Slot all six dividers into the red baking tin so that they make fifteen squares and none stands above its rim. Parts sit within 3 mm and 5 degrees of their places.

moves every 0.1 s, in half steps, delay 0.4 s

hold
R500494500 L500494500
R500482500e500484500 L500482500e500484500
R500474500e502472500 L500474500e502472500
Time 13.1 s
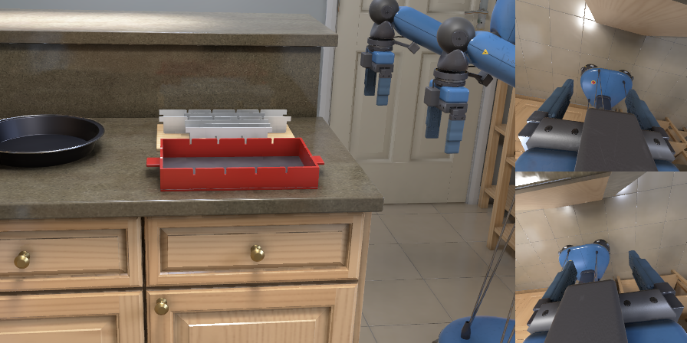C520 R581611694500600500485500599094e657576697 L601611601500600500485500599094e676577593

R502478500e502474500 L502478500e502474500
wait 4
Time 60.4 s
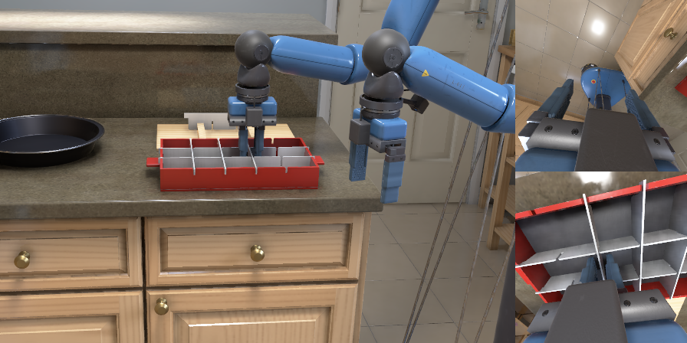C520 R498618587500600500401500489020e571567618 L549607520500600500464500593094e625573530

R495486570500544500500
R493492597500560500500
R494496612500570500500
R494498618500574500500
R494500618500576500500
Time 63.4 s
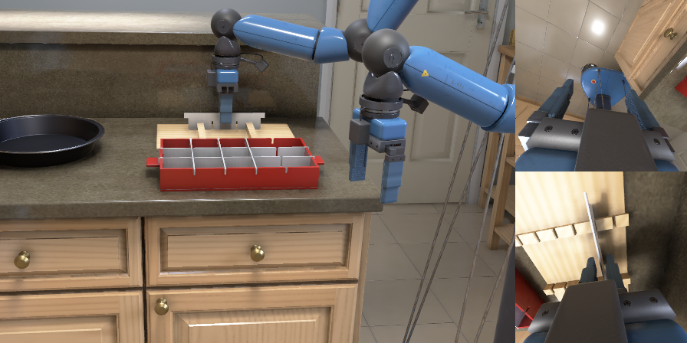C520 R483618656500600500488500599020e561563641 L549607520500600500464500593094e625572530

hold
hold
hold
hold
hold
hold
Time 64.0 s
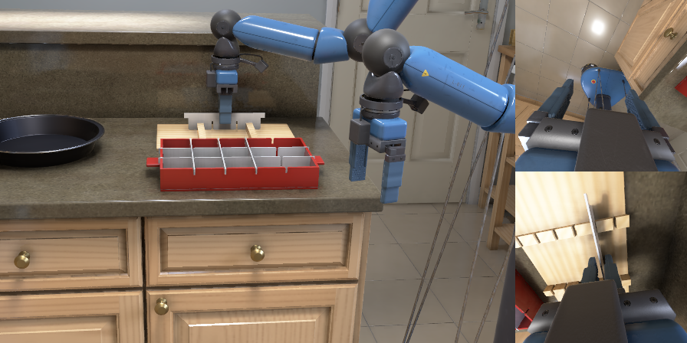C520 R482619656500600500488500599009e561563641 L549607520500600500464500593094e625572530

R502486501
R502472501
R500460500
R501452498500498500500
R508454484500488500500
R517464461501476498500
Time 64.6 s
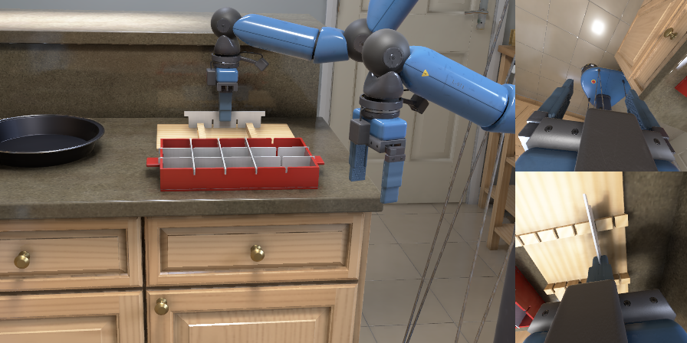C520 R483617656500600500488500599002e561563641 L549607520500600500464500593094e625573530

R531476432501458498500
R541484408500440500500
R548492394500430500500
R552498389498426499500
R553500387498424499500
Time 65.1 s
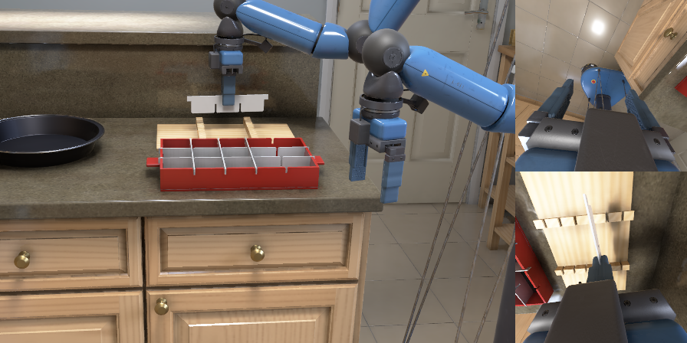C520 R485606650500600500475500597002e562564639 L549607521500600500464500593094e625572530

R551502386500424500500
R551506386501424498500
R551508386499426497500
R546504395498432499500
R541502408498440499500
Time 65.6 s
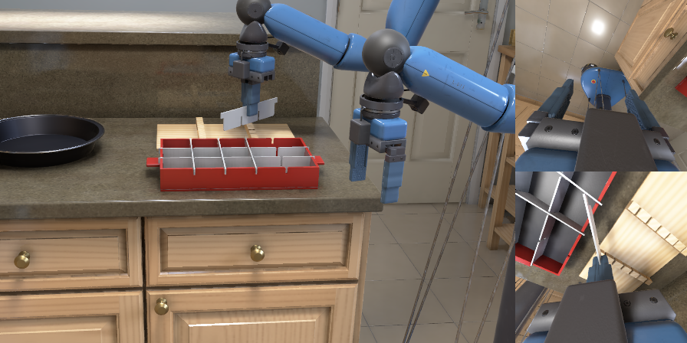C520 R499604620499600500419499558002e574569630 L549607520500600500464500593094e625572530

R529500432498456499500
R518500458498472499500
R508502482500486500500
R501502496500496500500
R500502500
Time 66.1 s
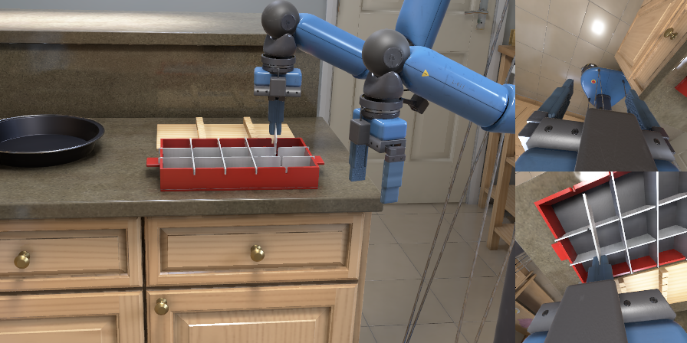C520 R511605592500600500400500497002e581571623 L549607520500600500464500593094e625572530

R500502500
hold
hold
R500504500
R500512500
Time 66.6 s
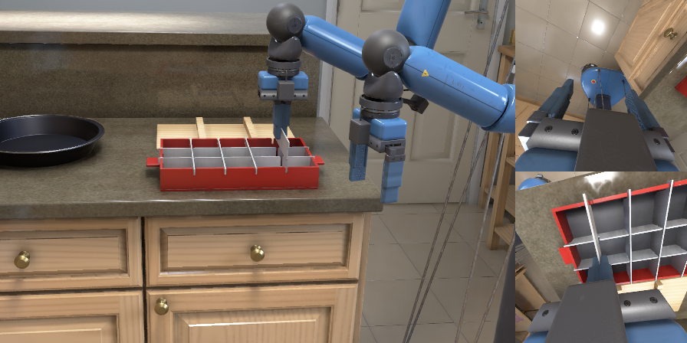C520 R513606588500600500401500488002e582571622 L549607520500600500464500593094e625572530

R499520502
R499526502
R500530500
R502530501
R500528500
R500528500
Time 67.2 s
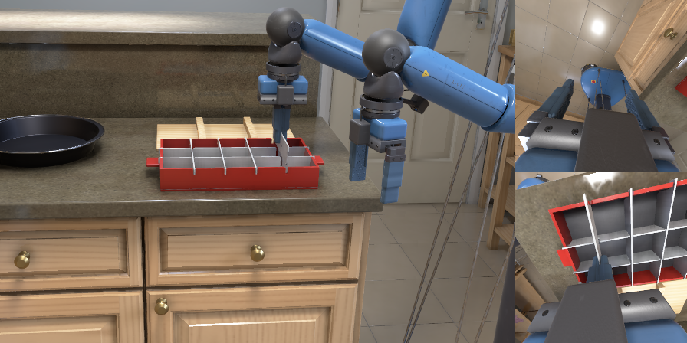C520 R513609588500600500401500488002e582571622 L549607520500600500464500593094e625572530

R500522500
R500516500
R500508500
hold
hold
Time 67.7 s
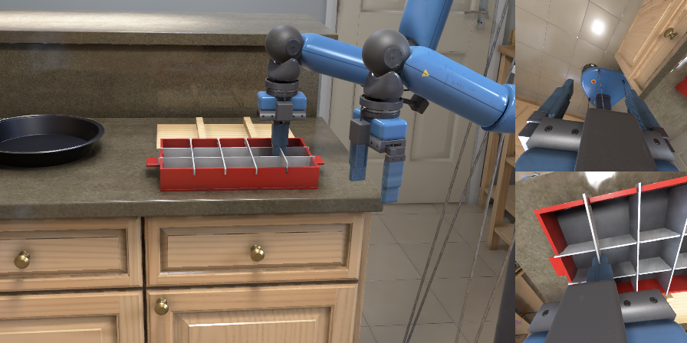C520 R513616589500600500401500488002e584572623 L549607520500600500464500593094e625572530

R500502500500500500518
hold
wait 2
R500500500
hold
hold
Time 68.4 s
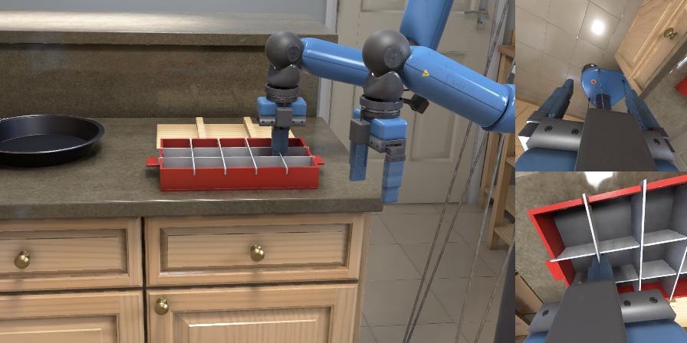C520 R513619589500600500401500488002e584572623 L549607520500600500464500593094e625572530

hold
hold
R500486500
R500470500
R500458500
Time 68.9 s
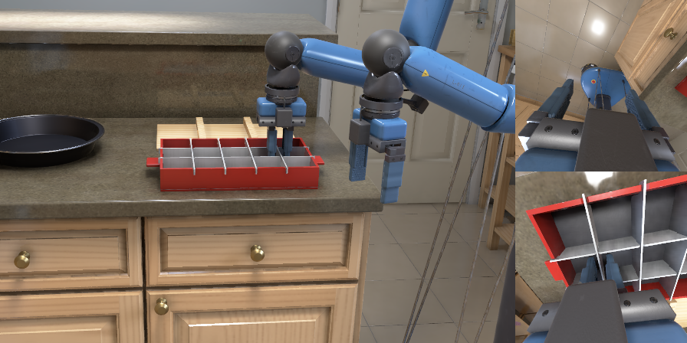C520 R513620589500600500401500488020e584572623 L549607520500600500464500593094e625573530

R499454502500500500540
R492456516500500500540
R482460534500500500540
R468472563500500500540
R456486587501500498540
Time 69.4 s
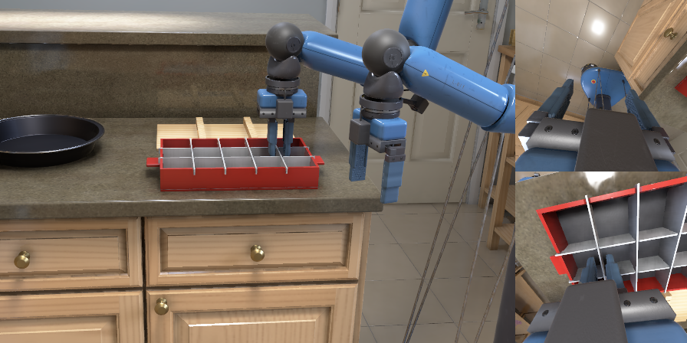C520 R513615589500600500401500488020e583571623 L549607520500600500464500593094e625572530

R447492600500500500540
R446492604500500500537
R450490599
R458488587
R469488561
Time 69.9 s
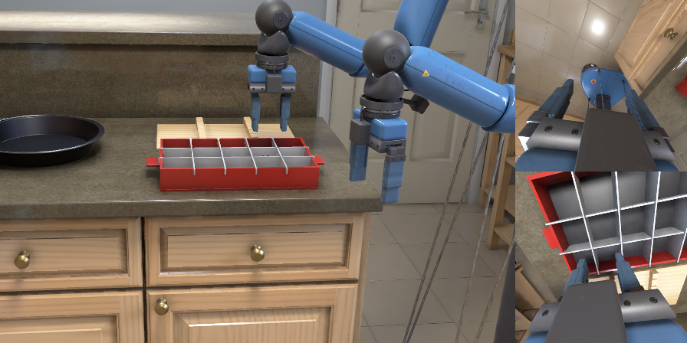C520 R506605602500600500401500488057e579570625 L549607520500600500464500593094e625573530

R481492538
R492496518
R498498506
hold
hold
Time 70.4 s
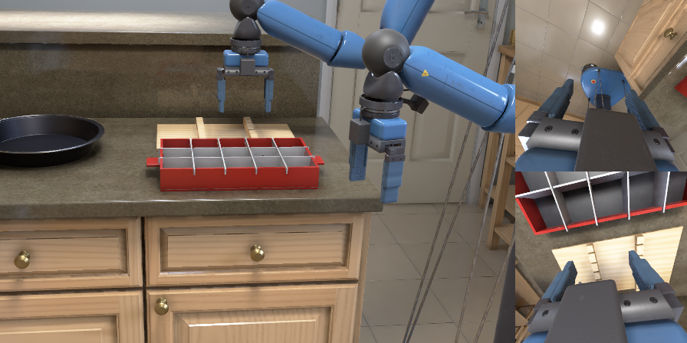C520 R494603625500600499401500488094e570568631 L549607520500600500464500593094e625573530

hold
hold
hold
hold
hold
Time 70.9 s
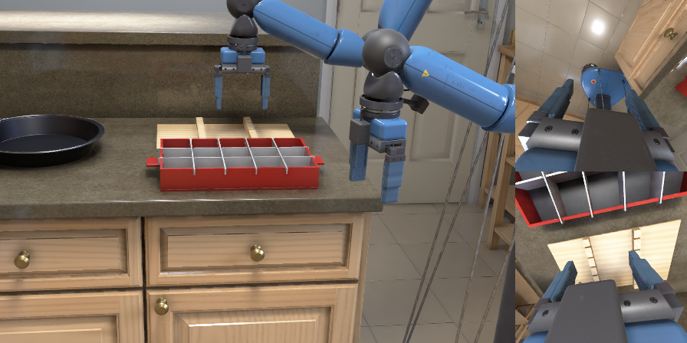C520 R492602629500600500401500488094e569567631 L549607520500600500464500593094e625572530

hold
hold
hold
hold
hold
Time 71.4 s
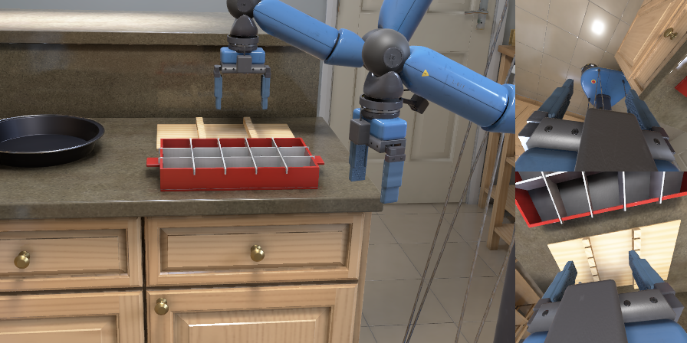C520 R492602629500600500401500488094e569567631 L549607520500600500464500593094e625572530

done
